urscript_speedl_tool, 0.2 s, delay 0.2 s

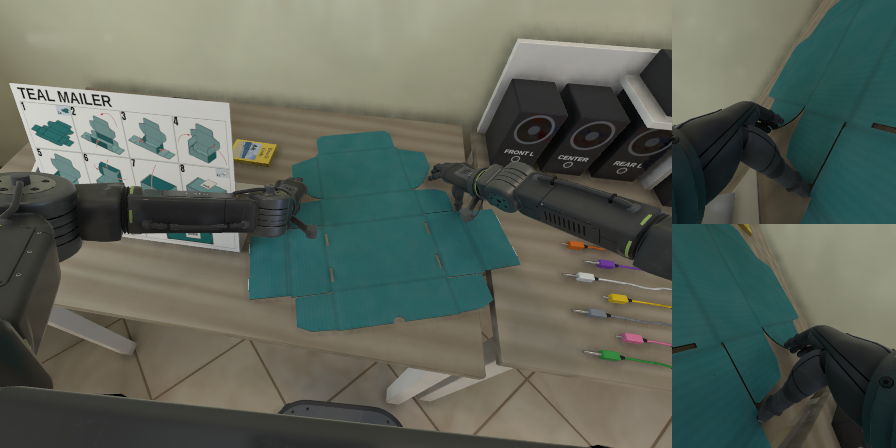R 260 579 488, 4 97 25, -52 -19 83, 81, tips 10 -10 103, 18 89 104, 3 90 105, -11 90 102, -24 88 86. L -93 579 442, -10 97 23, -29 19 -94, 81, tips 10 10 103, 18 -89 104, 3 -90 105, -11 -90 102, -24 -88 86. Base. Head 5 55. Camera 1397, 0 83 56, 100 0 0

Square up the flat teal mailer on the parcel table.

speedl(in_tool([0.067, -0.116, -0.035, 0.03, -0.03, 0.14]), a=5) # right
rq_move(0) # right
set_thumb([0.000, 0.000, 0.000]) # right
set_index([0.000, 0.000, 0.000]) # right
set_middle([0.000, 0.000, 0.000]) # right
set_ring([0.000, 0.000, 0.000]) # right
set_little([0.000, 0.000, 0.000]) # right
speedl(in_tool([0.017, 0.089, -0.020, 0.04, 0.01, 0.12]), a=5) # left
rq_move(0) # left
set_thumb([0.007, 0.001, -0.001]) # left
set_index([0.000, 0.000, 0.000]) # left
set_middle([0.000, 0.000, 0.000]) # left
set_ring([0.000, 0.000, 0.000]) # left
set_little([0.000, 0.000, 0.000]) # left
set_base([0.000, 0.000, 0.00])
set_head([0.00, 0.00])
